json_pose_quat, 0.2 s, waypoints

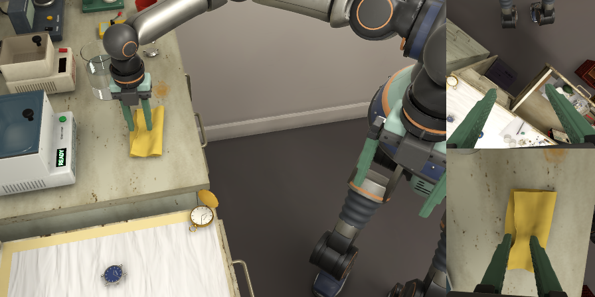R 341 -621 32, 0 1 -100, -59 81 1, 30. L 404 -74 268, 0 0 -100, 0 100 0, 80. Camera 807 -77 751, -54 -36 -76, -55 83 -1
{"right": {"position": [0.341, -0.621, 0.032], "rotation": [0.002, -0.311, 0.950, 0.004], "gripper": 0.030}, "left": {"position": [0.404, -0.074, 0.268], "rotation": [0.000, 0.000, -1.000, 0.000], "gripper": 0.080}}

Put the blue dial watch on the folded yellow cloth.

{"right": {"position": [0.347, -0.615, 0.067], "rotation": [0.002, -0.307, 0.952, 0.004], "gripper": 0.060}}
